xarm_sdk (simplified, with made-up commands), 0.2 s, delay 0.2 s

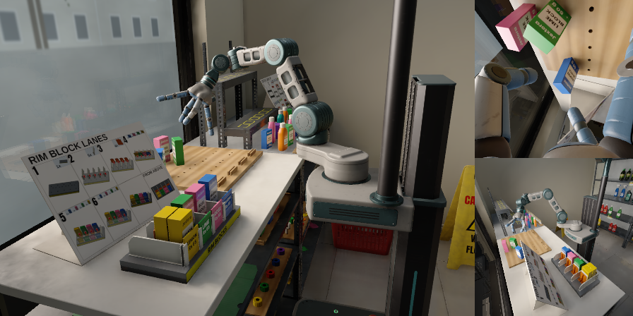R 688 -90 1088, 45 45 -77, -61 79 10, 72, tips 0 -45 158, 124 0 138, 0 46 157, -124 0 138. Base. Camera 5 1202 1395, 32 -89 -31, -94 -33 -4
arm.set_servo_cartesian([688.1, -90.4, 1087.5, 172.4, 38.7, -146.9])
arm.set_gripper_position(380)
arm.move_thumb(0.0, -45.1, 157.7)
arm.move_index(123.6, 0.0, 138.5)
arm.move_middle(0.0, 45.6, 156.9)
arm.move_ring(-123.8, 0.0, 138.4)
base.move(0.0, 0.0, 0.0)

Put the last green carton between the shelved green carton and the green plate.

arm.set_servo_cartesian([718.4, -155.2, 1046.1, 172.1, 39.7, -145.0])
arm.set_gripper_position(381)
arm.move_index(123.4, 0.0, 138.8)
arm.move_ring(-123.9, 0.0, 138.0)
